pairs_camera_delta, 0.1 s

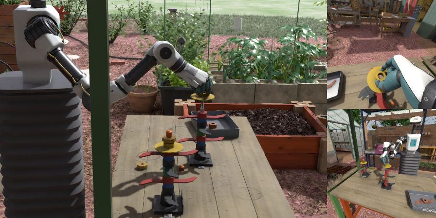R 147 -62 1832, 24 69 68, 87 16 -46, 14, tips 15 27 124, 15 67 125, 6 45 63, -10 43 56, -22 42 51. Base. Camera 788, 1 -95 -31

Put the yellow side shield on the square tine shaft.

position x=+1 y=+2 z=+1 rotation rx=+0.0 ry=+0.1 rz=+0.0 grip=-14 thumb thumb_x=+2 thumb_y=+20 thumb_z=-6 index index_x=+3 index_y=-20 index_z=-6 middle middle_x=+0 middle_y=-1 middle_z=+1 ring ring_x=+0 ring_y=-1 ring_z=+0 little little_x=+0 little_y=+0 little_z=+0 | base forward=+0 left=+0 turn_left=+0.0
